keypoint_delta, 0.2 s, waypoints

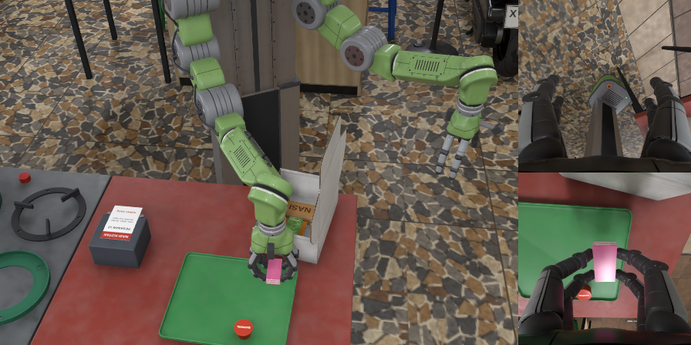R -10 1099 860, 0 100 -1, 99 0 -10, 27, tips 18 -21 146, 18 22 146, -18 22 146, -18 -21 146. L 474 1034 1167, 0 100 0, -58 0 -81, 126, tips 18 74 147, 18 -74 147, -18 -74 147, -18 74 147. Base. Camera 1179, -3 68 74, 100 4 0

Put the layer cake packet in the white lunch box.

R500470540514500501486500499t500511496i500484495m500484495r500515495 L500500500499499500499499500 B500500500
